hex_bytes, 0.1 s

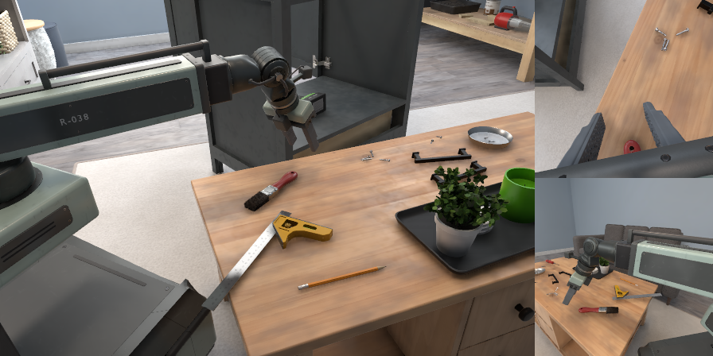R 68 487 958, 30 88 37, 79 -1 -61, 56. Camera 994, -2 52 85, 100 5 0

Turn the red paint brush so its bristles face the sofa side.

7B17FB87E8007DA8017DF
